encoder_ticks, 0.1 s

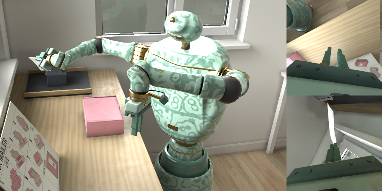R joints 120 100 -109 110 54 -128 98, 354 -734 213, -4 -98 -20, 75 10 -65, 0. L joints 121 20 -93 79 142 -116 20, 566 88 210, 7 -1 -100, 97 21 7, 20. Torso joints 240. Base. Camera 1351 681 839, -72 -53 -45, -60 80 4
3412,3183,802,3296,2668,587,3159,0,3429,2276,988,2949,3665,732,2276,20,240,0,0,2048

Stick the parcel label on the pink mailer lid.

3399,3227,819,3374,2586,693,3087,0,3429,2277,988,2950,3665,733,2276,20,240,0,0,2048
